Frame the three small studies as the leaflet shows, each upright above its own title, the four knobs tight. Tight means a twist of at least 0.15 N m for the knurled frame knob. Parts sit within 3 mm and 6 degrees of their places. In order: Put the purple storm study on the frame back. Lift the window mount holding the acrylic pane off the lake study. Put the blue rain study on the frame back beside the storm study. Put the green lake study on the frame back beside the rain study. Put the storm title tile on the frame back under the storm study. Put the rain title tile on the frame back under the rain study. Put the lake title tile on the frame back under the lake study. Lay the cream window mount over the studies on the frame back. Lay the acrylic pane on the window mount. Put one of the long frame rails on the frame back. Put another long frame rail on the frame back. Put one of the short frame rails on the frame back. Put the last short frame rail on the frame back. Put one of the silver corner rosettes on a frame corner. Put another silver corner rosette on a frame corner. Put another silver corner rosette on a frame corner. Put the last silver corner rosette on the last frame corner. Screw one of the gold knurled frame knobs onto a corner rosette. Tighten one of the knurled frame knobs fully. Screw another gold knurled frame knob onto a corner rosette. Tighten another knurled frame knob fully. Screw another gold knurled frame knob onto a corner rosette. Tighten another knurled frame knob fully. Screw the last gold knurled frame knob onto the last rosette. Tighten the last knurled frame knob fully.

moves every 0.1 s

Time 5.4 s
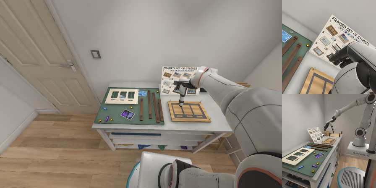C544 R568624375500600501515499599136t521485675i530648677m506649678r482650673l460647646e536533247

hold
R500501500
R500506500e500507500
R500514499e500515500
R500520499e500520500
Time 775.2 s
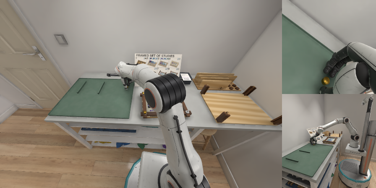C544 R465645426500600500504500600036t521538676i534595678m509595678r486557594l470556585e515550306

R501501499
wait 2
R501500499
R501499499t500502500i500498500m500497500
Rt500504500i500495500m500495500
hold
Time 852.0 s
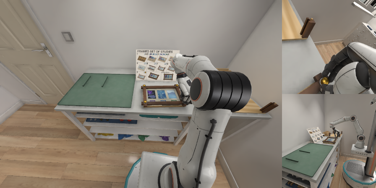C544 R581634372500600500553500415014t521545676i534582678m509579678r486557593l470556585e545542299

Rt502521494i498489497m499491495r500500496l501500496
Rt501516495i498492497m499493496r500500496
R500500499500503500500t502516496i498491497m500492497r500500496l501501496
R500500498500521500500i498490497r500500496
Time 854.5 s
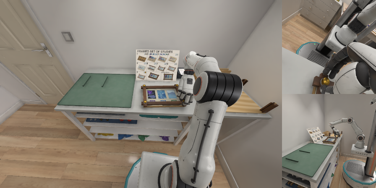C544 R581634372500600500480500402026t521542676i534589678m509590677r486557592l469556584e554549309

Ri500496500
R500499499501500500500t501503500i500496500m500496500l501500500
Ri500496500m500496500
Rt500502500i500496500m500496500
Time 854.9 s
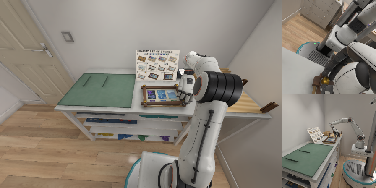C544 R581634372500600500480500402018t521545676i534584678m509585677r486557594l470555585e554549309

Rt500498500i500495500m500496500
Ri500495500m500496500
Ri499500500m500496500
Rt500501500i499499499m500500499
Rt501506499i499497499m500499499r500500498l500501498
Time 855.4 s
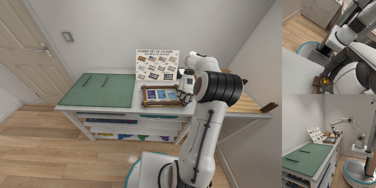C544 R581634372500600500480500402016t521544676i533581678m509581677r486557594l470555585e554549309

Rt501511498i499494498m500496498r500500496l501500496
Rt501511497i499493498r500500496l501501496
Ri499493498m499495498r500500496l501501496
R500499499500497500500t501510498i499493498m499495498r500500496l501501496
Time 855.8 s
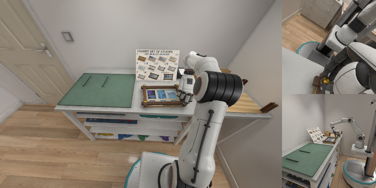C544 R581634372500600500480500402012t522546676i534580678m509581677r486557588l470557579e554549309

R500499499500482500500r500500496
R500499499500467500500r500501496l500501497
R499499499500460500500t500510497r499501496l500500497
R499499500500461500500t498510497r499501496l500501497
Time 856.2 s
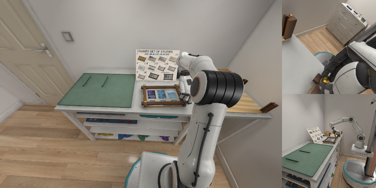C544 R581634372500600501520501402011t525547676i534580678m508579677r486557584l470557576e549546305

R499499500500475499500
Rt495509497i498492497r500502498l500501498
hold
Rt494508498i498491497r500502498l500501498
Rt497506499i499493498m501499500l500501499
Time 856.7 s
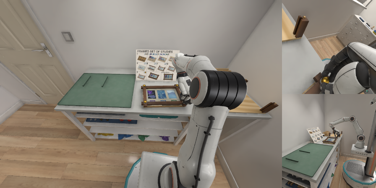C544 R580634372500600501541500409011t523547676i534582678m508578677r486560580l469559572e547544302

Rt500502500i500498500m500499500r499500500l500500501
Rt502500500i500501500m500501500r500499501
Rt502499500
Rt501498499i499501499m500502499
Rt500497500i499502500m500503500
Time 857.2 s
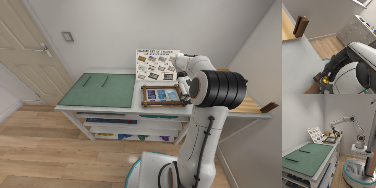C544 R580634372500600501541500409016t524545676i534584679m508581676r486559581l469559574e547544302

R501499499t500495500i500506500m500507500r500499502l501499501
Rt498497501i500508500m500510501r500499506l500500504
Rt498499500i500505499m501508501r500499505l501498507
Rt498501500i500501499m501503501r499502506l501499504
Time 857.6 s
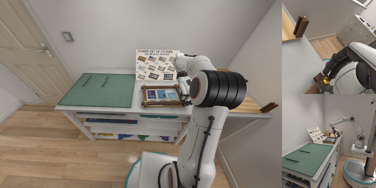C544 R581634372500600501541500409027t523542676i534591678m509591678r486558586l469557579e547544302

Rt498504500i500495500m501498501r500500508l501498507
Rt499505500m500496500
Ri500495500m500495500r500499504
Rt500504500i500494500m500494500
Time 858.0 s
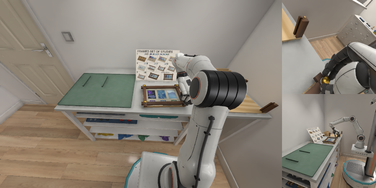C544 R581634372500600501541500409018t521546676i534585678m509586678r486557594l470556585e547544302

Rt500499500i500494500m500495500
Ri500494500m500495500
Ri500499500m500494500
Rt501515496i498492497m499494497r500500498l501500498
Rt503530490i497485494m499488493r500500496l501500496
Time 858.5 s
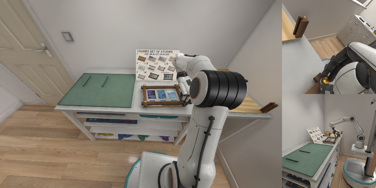C544 R581634372501600501541500409015t521545676i534582679m509581679r486557594l470556585e547544302

Rt504540484i496480492m499483490r500500496
R500499499500503500500t503532488i496483493m499486493r500500496l501501496
R500499499500518500500t502526491i496486494m499489494r500500496l501501496
R501499499500534500500t503528490i496485494m499488494r500501496
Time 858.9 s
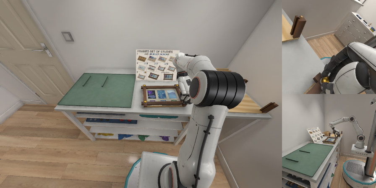C544 R581634372501600501530500405010t520549676i534581678m508580677r486557588l470557579e548545304

R500500498500542501500r500501496l500501497
R500500498500541501500t508532488i497484494m499485493r500501496l500501497
R499500498500526501500t510535486i496482493m499483491r499501496l500501497
Rt512537485i496482492m499482491r499501496l500501497
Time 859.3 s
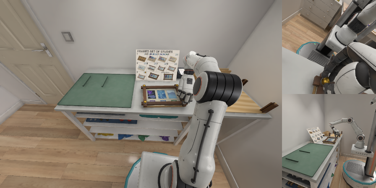C544 R581634372501600500477500403008t515549675i534579678m509580677r486558583l470558575e555550309

Rt514537485
Rr500502498l500501498
Rt511529490i496487495m498487494l500501499
Rt504510497i499496498m499495498r500500501l500500501
Rt500499500i500501500m501500500
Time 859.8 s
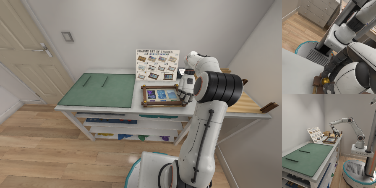C544 R581634372500600500477500403010t514549675i535579677m509581677r486559581l469559573e555550309

Rt500499500i500501500m501501500r500499501
Rt500499500i500502500m501502500
Rt500499500i500502500m500503500
Rt502495500i500507500m500507500r500499502l501499501
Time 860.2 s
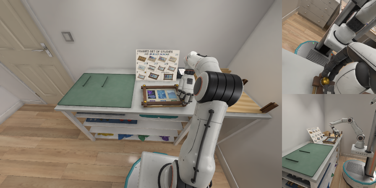C544 R580634372500600500477500403016t514546676i535582678m510584678r486559581l469559574e555550309

R500499499t505494500i500510500m499507500r500497504l500500504
Rt506496500i499507500r500499508l501498507
Rt504500501l500499505
Rt502502501r500500504
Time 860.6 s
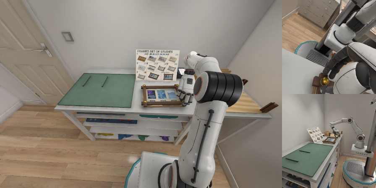C544 R580634372500600500477500403027t520541676i534590677m509590678r486557589l469557580e555550309

R500498499r500500503l500500502
R500497499500498500500t501501500r500500503l501500502
R500498499500484500500r500500503l501500502
R500499499500469500500r500500502l501500502
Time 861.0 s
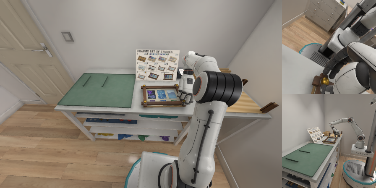C544 R580633372500600500493500400026t521543677i534590677m509590678r486557593l469557582e553549309

R500499499500463500500l500499502
R500498500500461500500
R500498500500461499500l500499501
R499499500500464499500
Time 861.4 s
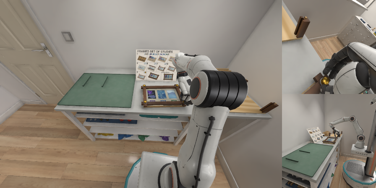C544 R581633372499600500543501410026t521543676i534590677m509590678r486557593l469556584e547544302

R499499499500478499500
R500499499500492499500
Rl501500500
hold
R500498499
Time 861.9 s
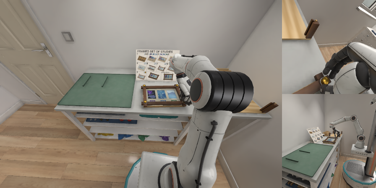C544 R581633372500600500560500420026t521543676i534590677m509590678r486557593l470556584e545541298

R500496499
R501492499
R501487499500498500500
R501483499500494500500t500496500i500503500m500504500
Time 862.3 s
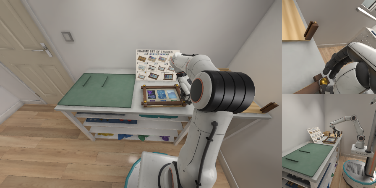C544 R581630372500600500561500420026t521543676i534590677m509590678r486557593l470556584e545541297

R501482499500488500500t500491500i500509500m500509500
R502484498500481500500t500486500i500514500m500514500
R503487498500475500500t500484500i500517500m500516500
R503490498500470500500t500487500i500513500m500513500
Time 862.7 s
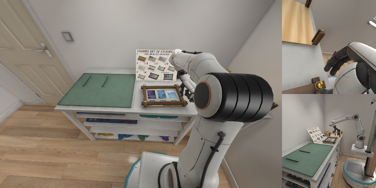C544 R582624372500600500580500440054t521529677i534605678m509605678r486557593l470556584e543537288

R503491498500469500500
R504490498500468500500
R504490498501468500500
R504491497501469500500
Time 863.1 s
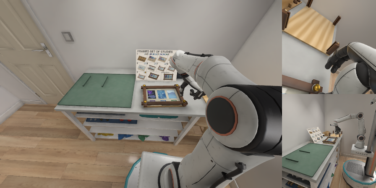C544 R583620372500600500599500483069t521521677i534612678m509612678r486557593l470556584e541533273

R504491497501468500500
R504490498501468500500
R504490498501468500500
R504491497501468500500
